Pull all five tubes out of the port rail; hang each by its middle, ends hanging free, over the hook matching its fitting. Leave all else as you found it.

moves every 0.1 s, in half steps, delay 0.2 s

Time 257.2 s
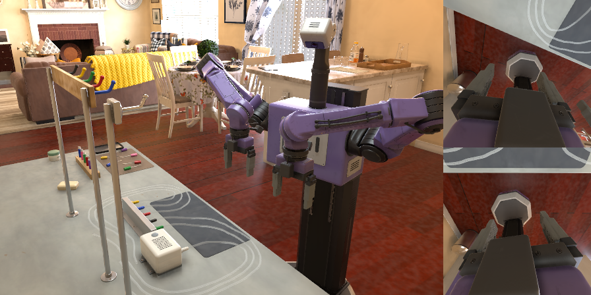C520 R516634548500600500429500570094e489551623 L551626479500600500429500571094e634558472

hold
R500494500 L500494500
R500480500e500482500 L500480500e500482500
R500462500e500464500 L500462500e500464500
R500444500e502448502 L500444500e500446500
R500436500e504442503 L500436500e502442502
R500438500e502444502 L500438500e502444502
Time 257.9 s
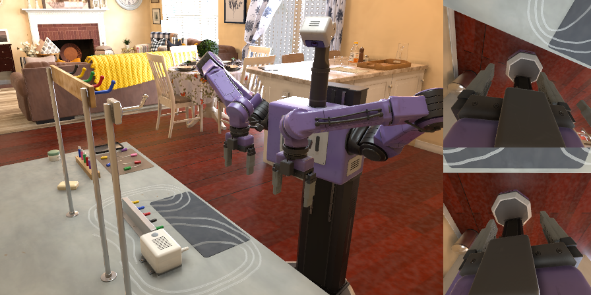C520 R516631548500600500429500570094e489549623 L551624479500600500429500570094e634556472

R500446500e500446500 L500446500e500446500
R500462500e497452495 L500462500e498452498
hold
hold
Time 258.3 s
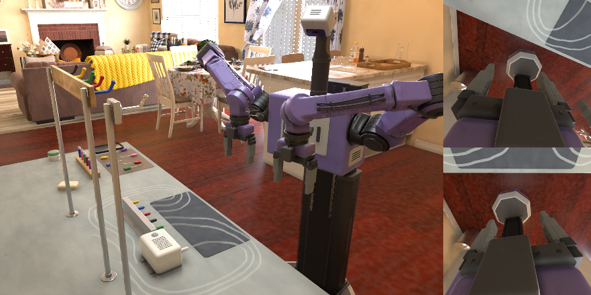C520 R516621548500600500429500570094e489540623 L551614479500600500429500570094e634547472

hold
hold
hold
B507500501
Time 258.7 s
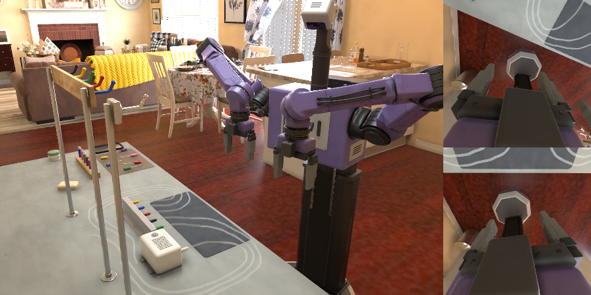C520 R516619548500600500429500570094e489536623 L551611479500600500429500571094e634543472

B521500504
B537500507
B550500510
B558501511
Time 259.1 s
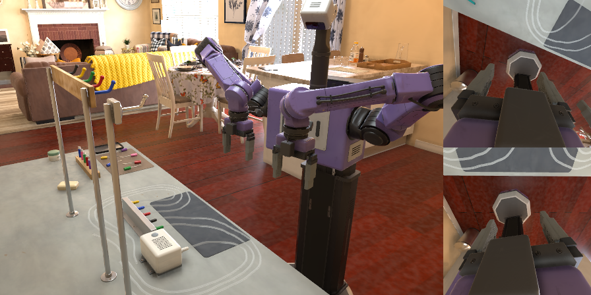C520 R514618545499600499429500570094e486536620 L549610476499600499429500570094e632543470

B559501512
B555501510
B546500507
B533500505
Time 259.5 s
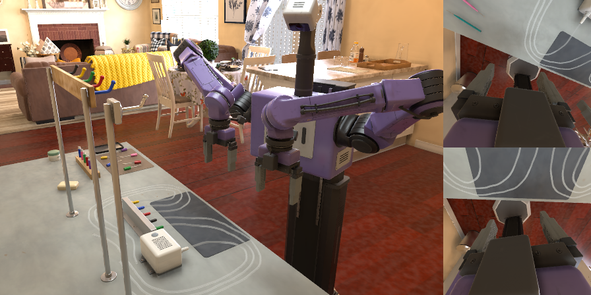C520 R498619524500600500426500568094e470536600 L535611456500600500426500568094e620543455

B516500503
L505496507
hold
hold
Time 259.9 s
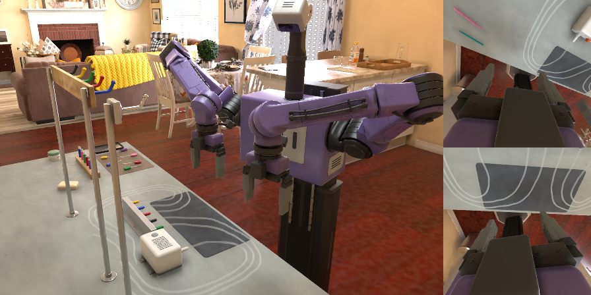C520 R490619514500600500426500567094e460536588 L528612447500600500426500567094e612543445

hold
hold
R478508488500504500500 L514486502509498506500
R459516481500508500500 L535468508516494513500
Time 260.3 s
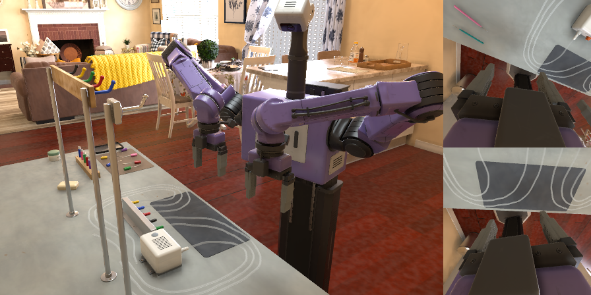C520 R491619515500600500425500567094e460536588 L529611448500600500426500567094e612543445

R426528467500512500500 L557450512527490523500
R404538454500516500500e474530473 L567442511532488526500
R391552447500518500500e469538464 L573438512536486528500
R387564447500520500466e468542458 L575434515538486529500e619600504
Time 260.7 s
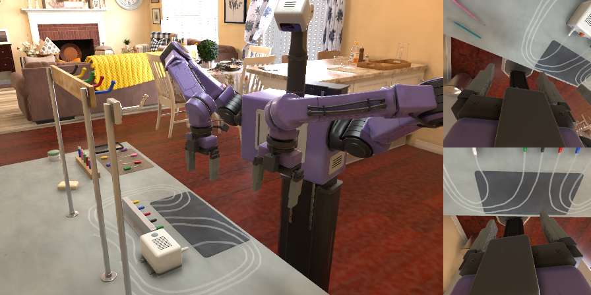C520 R484622512500600500428500570094e459538587 L535606449492599509424488564094e620546445

R393578452500520502500e469544452 L575432515538486529500e608614506
R404588458500520502460e472546449 L577430515538486529500e593622512
R427590465500520502470e477542454 L577430513538486529500
R449580475500516502500e484536461 L577430511540486529500
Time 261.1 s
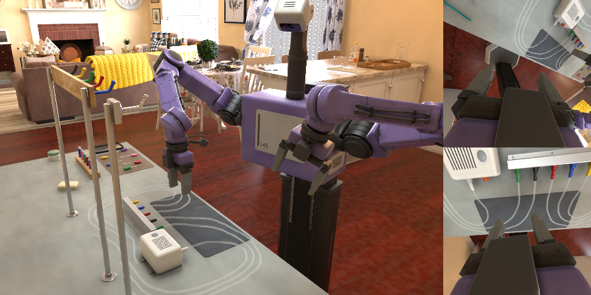C520 R466632503501600501436500577047e454544581 L547595452474593527423463553094e640560445

R472554487 L577428511540486529500
R487528494498506502500 L577426511538486529500
R496510497 L579424511537486531500
L577426511537486531500e534582538
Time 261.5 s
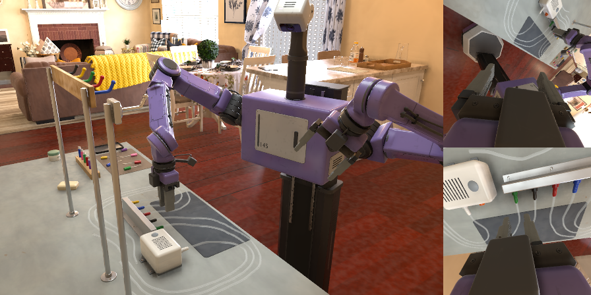C520 R458644499501600501443499582030e451550574 L559584453457580542428441536094e653579449

L571432510536488528500e528568537
L564440507531490523500e521550532
L544458505522494516500e514532523
hold
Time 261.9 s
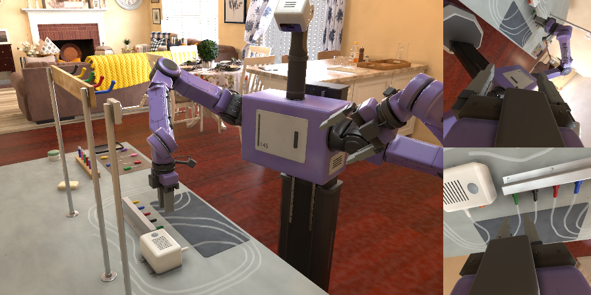C520 R458644499500600500444500583030e451551573 L571573455441561552437424518094e659593455

hold
hold
L500498500
hold
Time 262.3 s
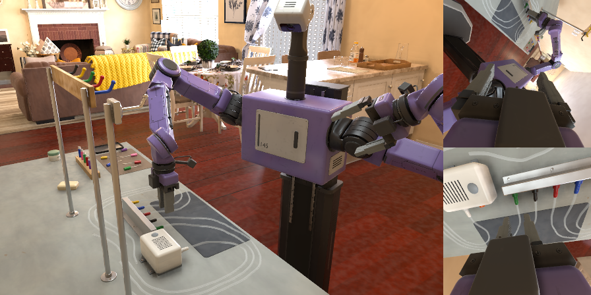C520 R458644499500600500444500583030e451551573 L575569455437554555441420511094e660597458

hold
R488526496500500500497
R479552490
R474574487
R478580488500498500500e485544467
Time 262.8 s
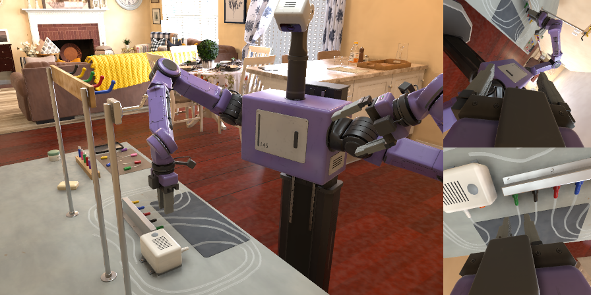C520 R457646499500600500444500583026e450551573 L575568456437554555441420511094e660597458

R485572491
R492560497
R496538499
R498520500
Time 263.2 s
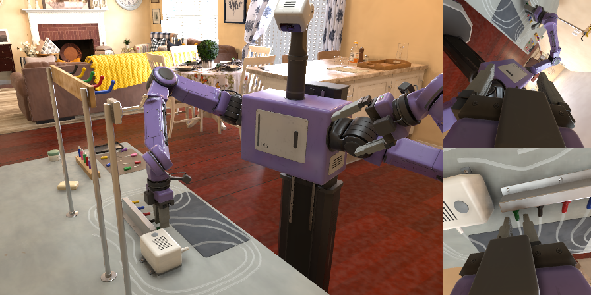C520 R454658497500600501443500582027e448557568 L575568455437554555441420511094e660597458

hold
R500502500500500500473
hold
hold
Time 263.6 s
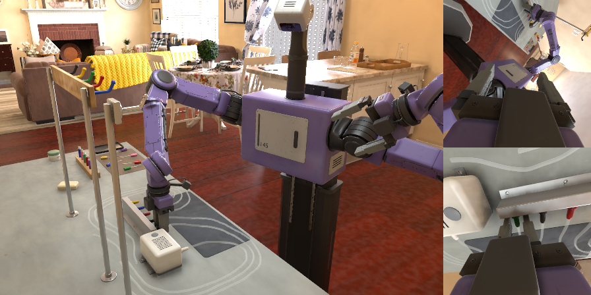C520 R453662497500600500443500582027e448560566 L575568455437554555441420511094e661597458

hold
R502498500
R508498503
R513498508
R520498513
R527502519
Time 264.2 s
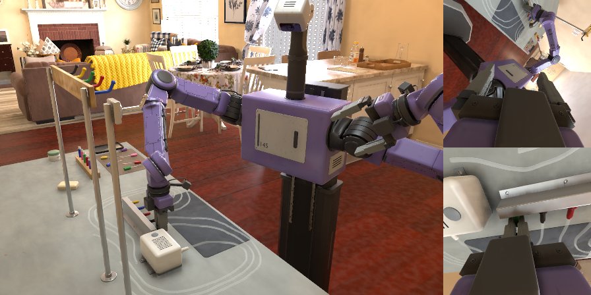C520 R453662497500600500443500582009e448559566 L575568455437554556441420511094e661597458

R527520519
R520536513500500498515e495518493
R506538503e493522491
R500526500e495516495
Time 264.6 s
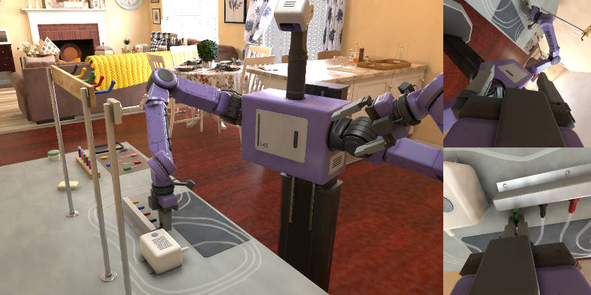C520 R457663499500600500443500582013e448558566 L575568456437554555441420511094e660597458

hold
R502496502
R502462502
R495432503500500502503
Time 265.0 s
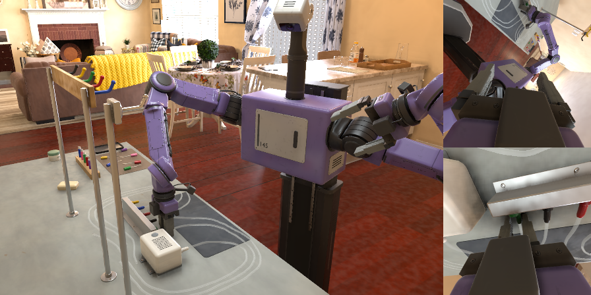C520 R457667499501600500443500582024e448561565 L575568455437554556441420511094e661597458

R473422518e501468555
R449434536
R439472547
R444508543
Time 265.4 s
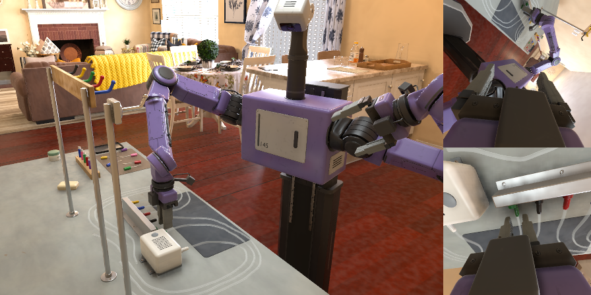C520 R455658501500600500443500582024e448557569 L575569455437554556441420511094e661597458

R461536528
R479544515
R493534505
R500518502500500500500
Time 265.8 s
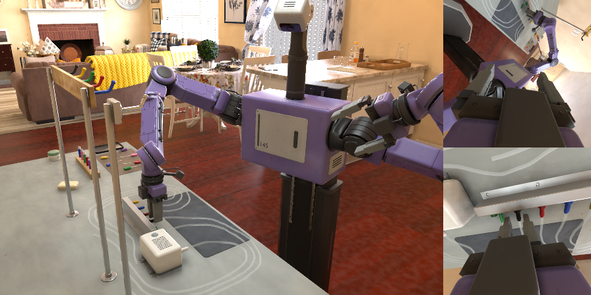C520 R447659507500600500443500582027e446558577 L575568456437554555441420511094e660597458

hold
R500502500500500500473
hold
hold
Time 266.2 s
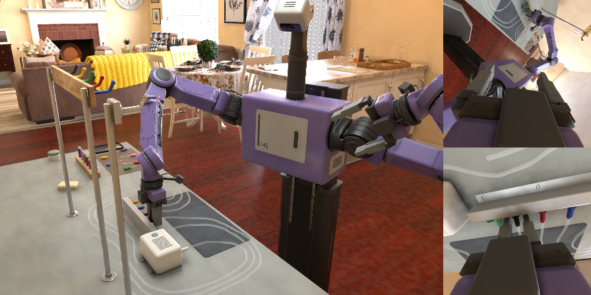C520 R446662507500600500443500582027e446559576 L575568455437554555441420511094e660597458

hold
R500500500
R506500503
R513500508e498502510
R520500513
R527502519
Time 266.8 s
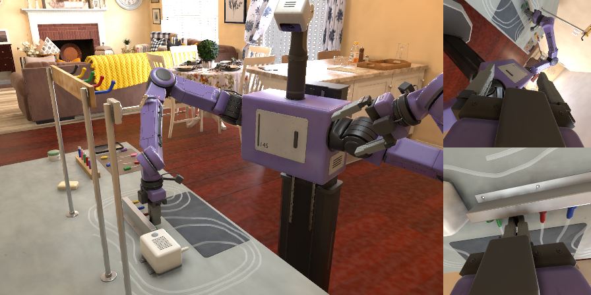C520 R446662507500600500443500582009e446559576 L575568455437554555441420511094e660597458

R528520517
R522538514500500498515
R506538503
hold
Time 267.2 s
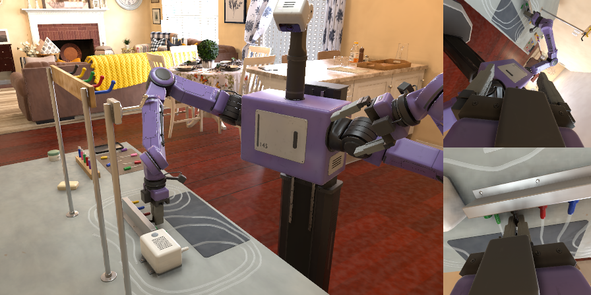C520 R449662509500600500443500582009e446559578 L575568455437554556441420511094e660597458

R498510500
hold
hold
hold
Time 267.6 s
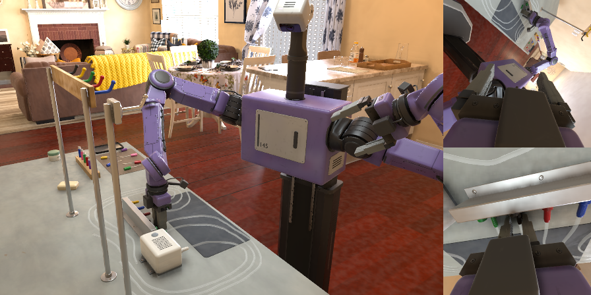C520 R450667509500600500443500582024e445561576 L575568455437554556441420511094e660597458

hold
hold
hold
R500464500
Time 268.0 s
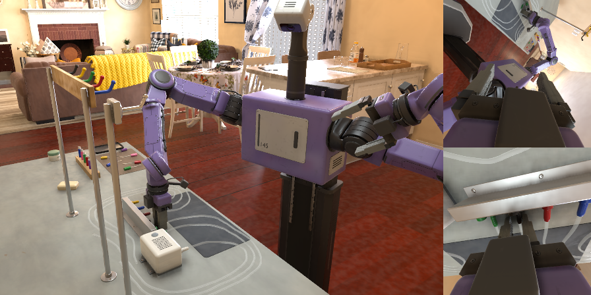C520 R450667510500600500443500582024e445561576 L575568455437554555441420511094e660597458

R495432503500500500503e507474534
R472416520e507474558
R451432538e502488571
R439472547e497506564
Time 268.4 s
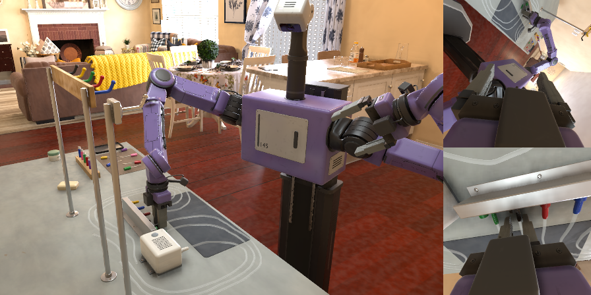C520 R450663510500600500443500582027e446559578 L575568455437554556441420511094e660597458

R444510543e493520543
R461536528e491524517
R479544515e492520499
R493534505e494516489
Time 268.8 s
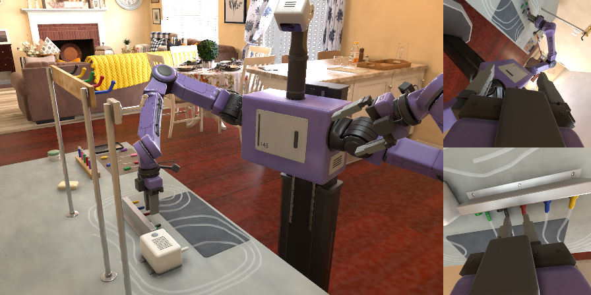C520 R442656516500600499443501582027e446559588 L575568456437554555441420511094e661597458

hold
hold
R500500500500500500473
R500500500
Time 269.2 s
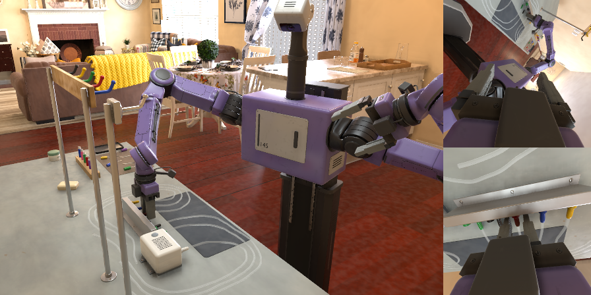C520 R439662517500600500443500582027e444561588 L575568455437554555441420511094e661597458

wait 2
R502500500
R506500503
R513500508
R520500513
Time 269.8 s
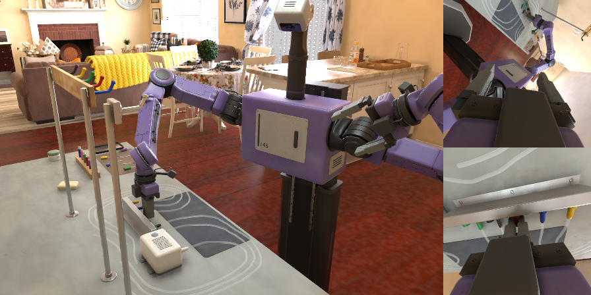C520 R439662518500600500443500582009e444561588 L575568455437554555441420511094e660597458

R527502519
R527520519
R522538514502500498515
R506538503
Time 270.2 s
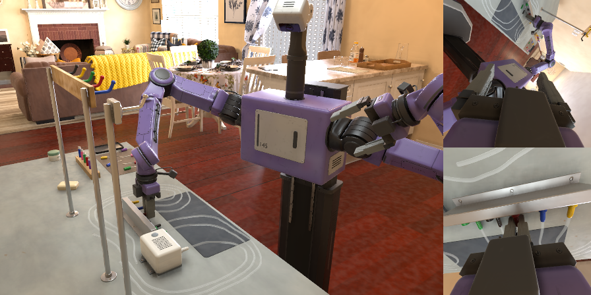C520 R440662518499600499443500582009e445561589 L575569455437554556441420511094e661597458

hold
hold
R500496502
R502464502e505492521
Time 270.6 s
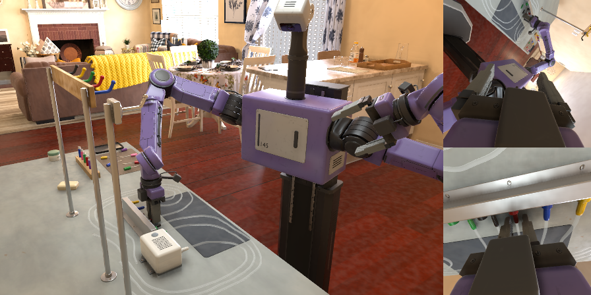C520 R443667520500600501443500582024e444562587 L575568455437554555441420511094e661597458

R495432503e510482538
R473422518500500500503
R449434536
R439472547
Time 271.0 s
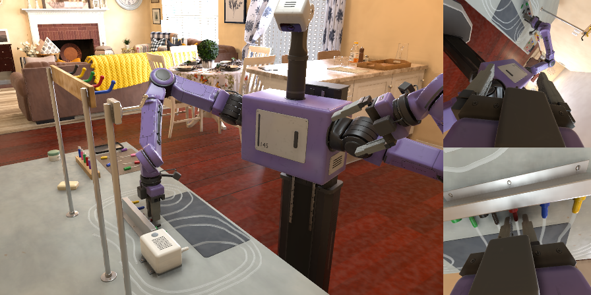C520 R443663520500600500444500583024e445561590 L575568455437554555441420511094e660597458

R444508543
R462536530
R479544515500500500500e491524503
R493534505
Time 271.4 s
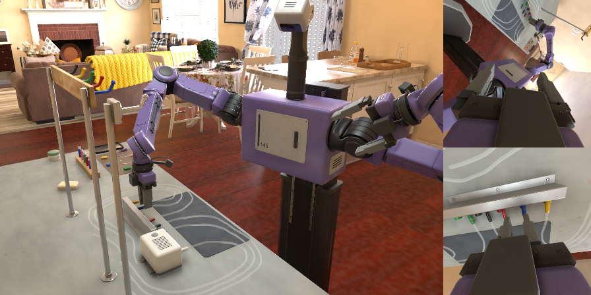C520 R434657527500600500443500582027e446562599 L575568456437554555441420511094e660597458

hold
hold
R500500500500500500473
hold
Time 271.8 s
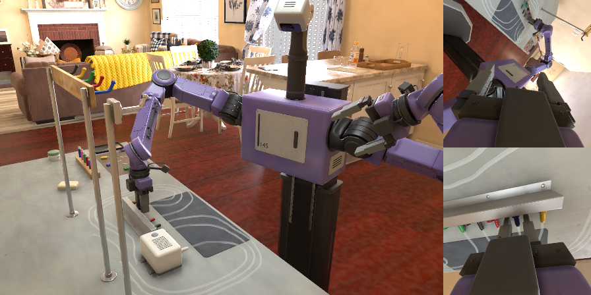C520 R432662528500600500443500582027e445564599 L575568455437554555441420511094e660597458

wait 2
R502500500
R506500503
R513500508
R520500513
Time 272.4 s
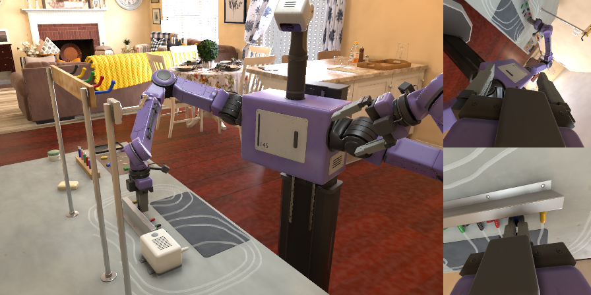C520 R432662528500600500443500582009e445564599 L575568456437554555441420511094e660597458

R528502517
R527520519
R522538514500500498515
R507538505
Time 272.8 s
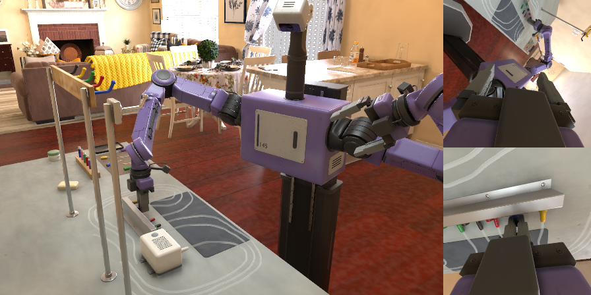C520 R433662528499600500443500582009e445564600 L574569455437554556441420511094e660597458

hold
R498510500
hold
hold
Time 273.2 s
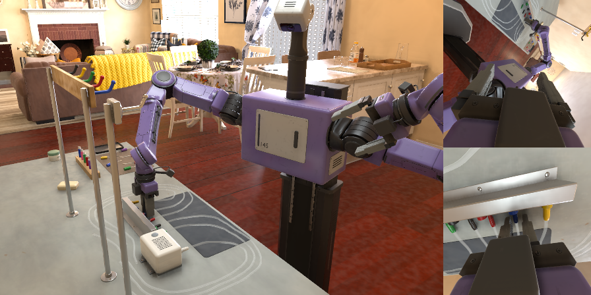C520 R436667530500600500444500583024e445565600 L575568455437554555441420511094e661597458

hold
hold
R500464500e506496515
R495432503500500500503e513488533
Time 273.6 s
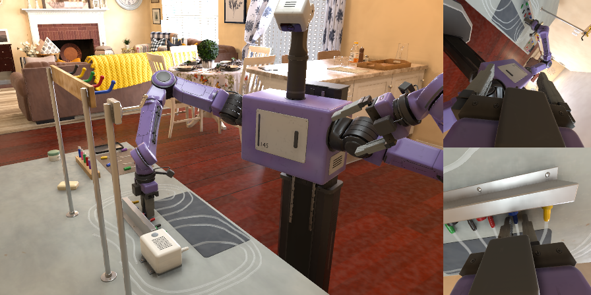C520 R436667530500600500443500583024e445565599 L575568456437554555441420511094e660597458

R475416518e517492554
R451432538e517506558
R439472547e512518551
R442510543e505526533
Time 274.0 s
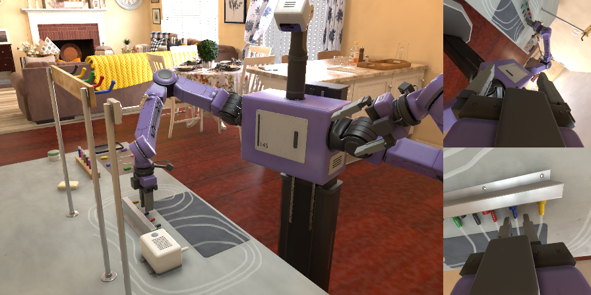C520 R435659531500600499444500583027e446564604 L575568455437554556441420511094e660597458

R461536530
R479544515
R495534505
hold
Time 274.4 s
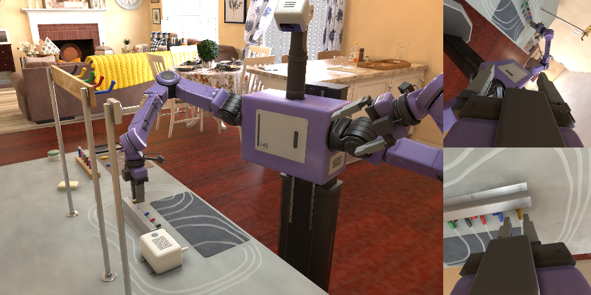C520 R426658537500600499443501582027e447567611 L575568456437554555441420511094e660597458

hold
R500500500500500500473
R500500500
hold
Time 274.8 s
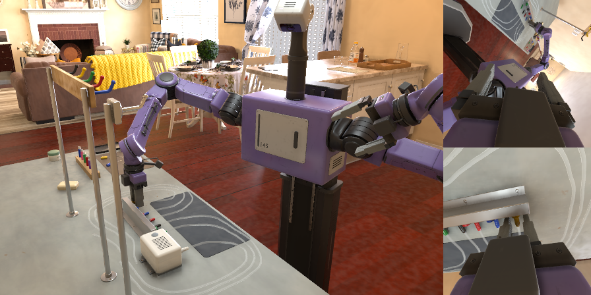C520 R425662538500600500443500582027e447568610 L575568455437554555441420511094e660597458

hold
hold
R506500503
R511500508
R520500513
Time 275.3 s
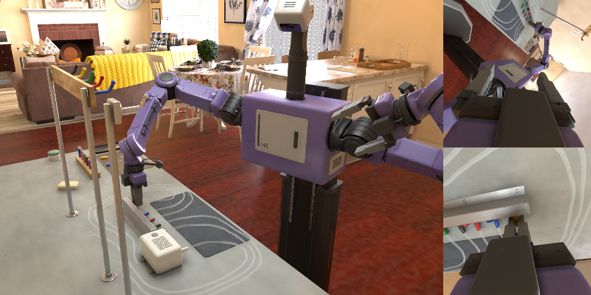C520 R425662538500600500443500582009e447568609 L575568456437554555441420511094e660597458

R525502518
R528520517
R522536514502500498515
R507538505
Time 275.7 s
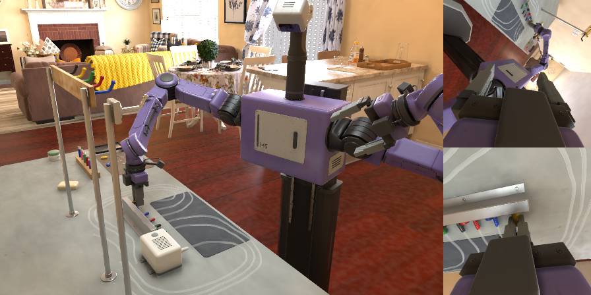C520 R427662539500600500443500582009e447569612 L575568455437554556441420511094e660597458

hold
hold
R500496500500498500500e501508508
R502460502500490500500
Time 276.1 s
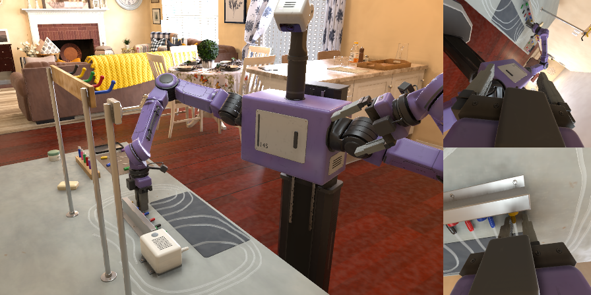C520 R429667541500600500444500583024e447570611 L575568455437554556441420511094e660597458

R498424502500480500500
R484394501500470500500
R463390506500462500497
R427422514500460500500
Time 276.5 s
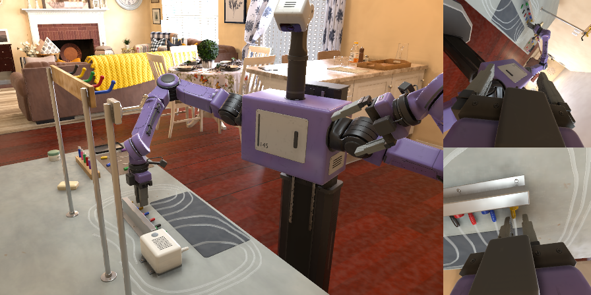C520 R429660541500600500438500579024e448570613 L575568455437554556441420511094e660597458

R393462521500460500500e495500491
R368498525500462498500e485500469
R362514526502464500496e479498454
R376516524502468500500e480500452
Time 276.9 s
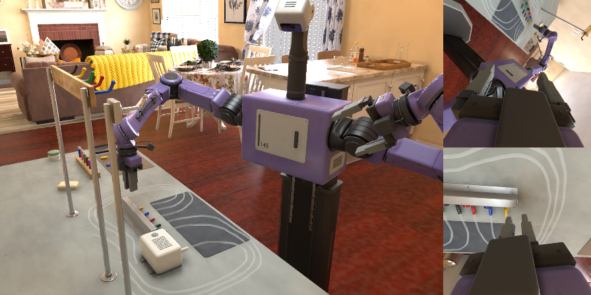C520 R417649543500600500423500564021e450570617 L575568456437554555441420511094e660597458

R400514518500474502500
R435508511
hold
hold
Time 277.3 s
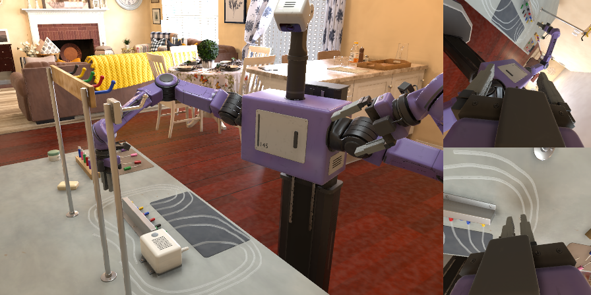C520 R398651546501600500413501550017e446570610 L575568455437554555441420511094e660597458

hold
hold
R502520502500502500500
R501542504500506500500
R501564506500508500500
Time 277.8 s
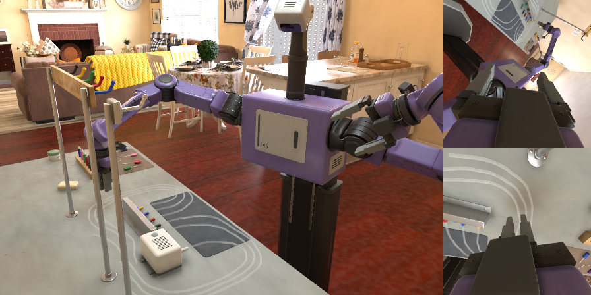C520 R395651547500600500412500548017e446570608 L575568456437554555441420511094e660597458

R501570506500508500500
R501566504
R502556502
R502542500
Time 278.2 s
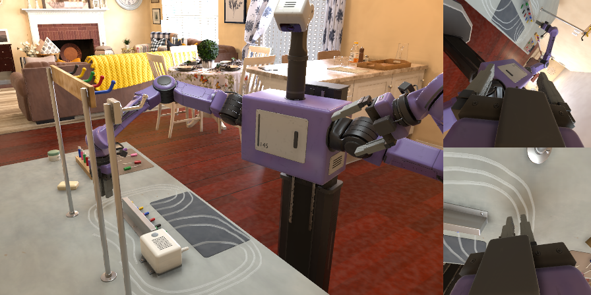C520 R395659547500600500414500551017e445571606 L575568456437554555441420511094e660597458

R500526500
R500514500
hold
hold
